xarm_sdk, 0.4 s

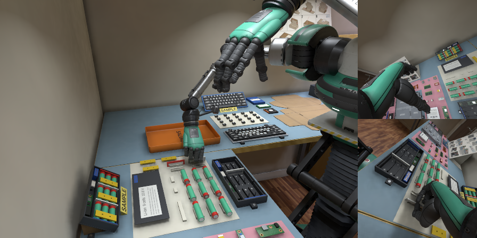R 453 -301 13, -3 -10 -99, 31 95 -10, 0, tips 18 37 106, 19 52 107, 7 44 73, -10 40 65, -21 39 58. L 519 -9 408, 0 0 -100, -100 0 0, 96, tips 15 12 123, 21 -106 124, 4 -106 125, -13 -107 122, -28 -104 102. Base. Camera 833 347 531, -39 -82 -41, -90 44 -3
right.set_servo_cartesian([452.5, -300.8, 13.5, -174.2, 0.2, 161.9])
right.set_gripper_position(0)
right.move_thumb(17.6, 37.4, 105.6)
right.move_index(19.5, 52.5, 107.1)
right.move_middle(6.7, 43.6, 72.6)
right.move_ring(-9.8, 39.9, 64.6)
right.move_little(-21.4, 39.0, 58.5)
left.set_servo_cartesian([518.9, -9.4, 408.4, 180.0, 0.0, -90.0])
left.set_gripper_position(850)
left.move_thumb(15.0, 12.0, 123.1)
left.move_index(21.1, -105.7, 124.2)
left.move_middle(4.0, -106.2, 125.3)
left.move_ring(-12.6, -106.9, 121.5)
left.move_little(-28.1, -104.4, 102.2)
base.move(0.0, 0.0, 0.0)

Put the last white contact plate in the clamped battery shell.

right.set_servo_cartesian([451.3, -297.1, 50.7, -174.2, 0.2, 161.9])
right.move_thumb(18.3, 41.1, 103.6)
right.move_index(20.1, 49.2, 105.5)
right.move_middle(6.6, 43.6, 68.7)
right.move_ring(-9.7, 39.8, 60.7)
right.move_little(-20.5, 39.6, 54.6)
left.set_servo_cartesian([518.8, -9.4, 408.2, 180.0, 0.0, -90.0])
base.move(0.1, -0.1, 0.0)
